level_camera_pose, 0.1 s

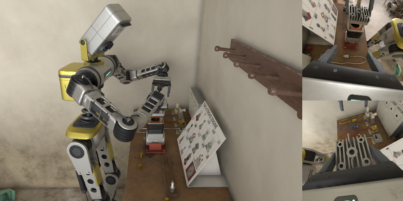R 29 593 1299, -1 64 77, 100 0 2, 96. L 62 580 1504, -12 64 -76, -99 0 16, 90. Base. Camera 830, 0 38 92, 100 -1 0
R507648575499564577600500502096 L515645626488564424401500516090 B500500500

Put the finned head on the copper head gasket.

R507649575499564577600500502082
